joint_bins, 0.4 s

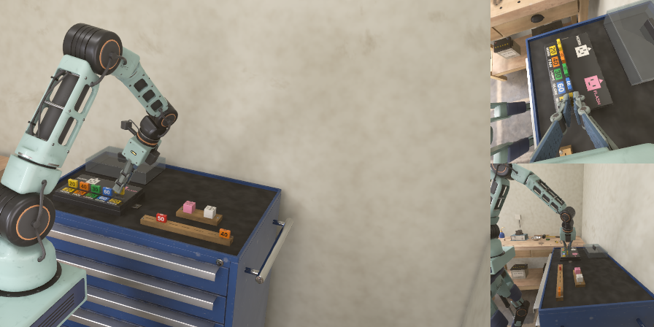R joints 18 28 11 104 27 55 -114, 508 56 1032, 0 46 -89, 100 0 0, 7. Torso joints 411. Base. Camera -683 -659 1700, 89 25 -39, 31 -95 9

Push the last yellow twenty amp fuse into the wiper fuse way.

128 136 129 130 129 120 124 0 128 128 128 128
